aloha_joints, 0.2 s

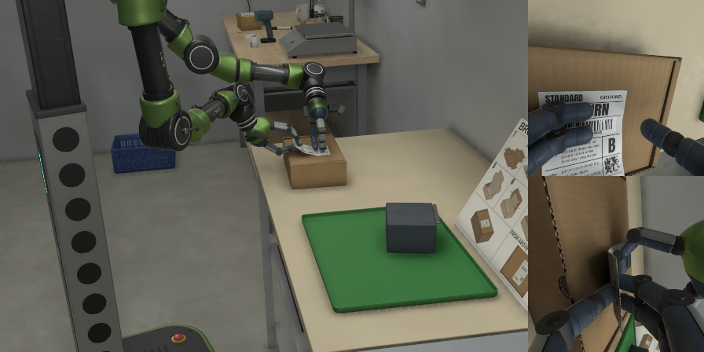R joints -41 0 94 -23 -81 62, 534 -25 922, 86 -30 -41, 38 -14 91, 0, tips 0 -7 146, 12 7 146, -12 6 147. L joints -15 36 43 62 -89 78, 594 -73 905, -12 -36 -93, -31 -87 38, 41, tips 0 30 129, 12 -28 130, -12 -28 130. Torso joints 724. Base. Camera -259 -1731 1589, 35 86 -38, 92 -39 -5
[-0.265, 0.630, 0.758, 1.080, -1.545, 1.363, 0.33, 0.000, 0.030, 0.129, 0.012, -0.028, 0.130, -0.012, -0.028, 0.130, -0.721, 0.006, 1.636, -0.395, -1.419, 1.075, 0.00, 0.000, -0.007, 0.146, 0.012, 0.007, 0.146, -0.012, 0.006, 0.147, 0.724, 0.000, 0.000, 0.000]

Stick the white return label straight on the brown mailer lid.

[-0.256, 0.640, 0.691, 1.109, -1.538, 1.315, 0.40, 0.000, 0.031, 0.129, 0.012, -0.035, 0.133, -0.012, -0.039, 0.136, -0.722, 0.005, 1.650, -0.395, -1.432, 1.070, 0.01, 0.000, -0.009, 0.145, 0.012, 0.010, 0.146, -0.012, 0.009, 0.147, 0.723, 0.000, 0.000, 0.000]
